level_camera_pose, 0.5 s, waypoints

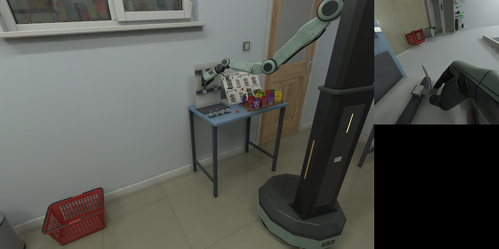R 126 390 1633, -30 71 64, -91 0 -42, 7, tips 19 38 149, 22 74 150, 8 54 75, -14 52 67. Base. Camera 622, -3 43 90, 100 8 0
R532598658470571564409500458007t500500500i500500500m500500500r500500500 B500500500

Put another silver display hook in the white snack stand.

R531601658470571564409500458000t503513496i502487496m500499501
